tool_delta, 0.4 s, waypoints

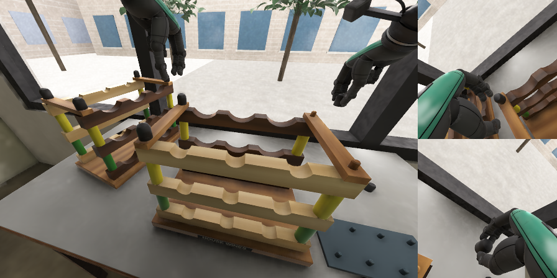R 347 127 376, 1 100 0, 29 -1 96, 17, tips 15 31 124, 23 63 126, 6 63 125, -10 43 56, -22 42 51. L -86 62 365, 0 100 0, -31 0 -95, 40, tips 15 -19 124, 23 -74 125, 6 -74 125, -10 -40 66, -22 -39 59. Base. Head -1 20. Camera 1203, 0 56 83, 100 0 0

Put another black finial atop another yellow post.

R567438477500500498486t502515495i499492498m500492497r500500500l500500500 L500500500500500500501t500500500i500500500m500501500r500500499l500500500 B500500500
